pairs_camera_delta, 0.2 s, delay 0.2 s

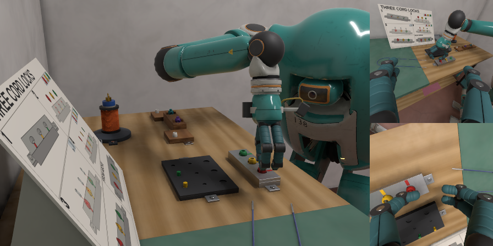R 162 90 713, 1 100 5, -1 5 -100, 39, tips 0 -30 133, 12 26 130, -12 26 131. L 385 -47 559, -90 26 35, 24 -36 90, 126, tips 0 75 145, 12 -74 147, -12 -74 147. Base. Camera 338, -2 -96 -29

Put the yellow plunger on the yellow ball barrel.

R: position x=+0 y=-2 z=+0 rotation rx=-0.3 ry=+0.0 rz=+0.0 grip=-3 thumb thumb_x=+0 thumb_y=+4 thumb_z=-3 index index_x=+0 index_y=-2 index_z=+0 middle middle_x=+0 middle_y=-2 middle_z=+0 | L: position x=+0 y=+0 z=+0
